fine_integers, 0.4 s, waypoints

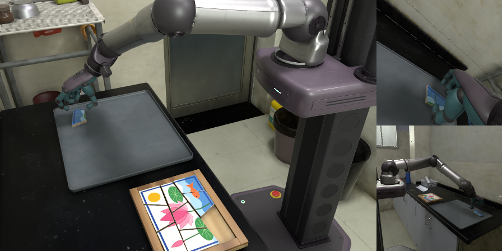R 669 -231 49, 9 -3 -100, 100 3 9, 33, tips 15 14 109, 15 80 110, 6 44 74, -10 41 66, -21 39 60. Base. Camera 577 775 623, -22 -80 -56, -96 27 -1
66862,-23111,4916,21280,21964,604,3315,1542,1372,10926,1544,8018,11007,626,4356,7393,-982,4052,6615,-2109,3871,5986,0,0,0

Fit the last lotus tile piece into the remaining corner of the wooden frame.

67412,-24763,3100,21944,22502,10,3364,1534,1351,10929,1540,8013,11011,628,4364,7355,-985,4057,6633,-2077,3868,5978,-5,12,0
